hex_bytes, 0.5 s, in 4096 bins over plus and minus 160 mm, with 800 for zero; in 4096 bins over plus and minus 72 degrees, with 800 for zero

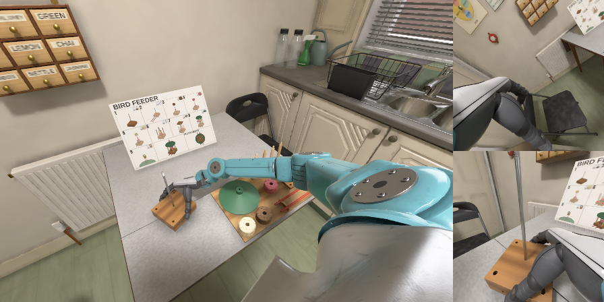R -186 581 371, -37 73 -57, -83 1 56, 96, tips 15 -15 122, 21 109 122, 4 108 125. L -510 233 -228, 0 100 0, 70 0 -71, 96, tips 15 12 123, 21 -106 124, 4 -106 125. Base. Head -45 41. Camera 1368, 0 65 76, 100 0 0

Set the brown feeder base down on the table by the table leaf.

7B680C84D7F78077F70A5800800800800800800800800800800800800800800800000800800800800800800800800800800800800800800
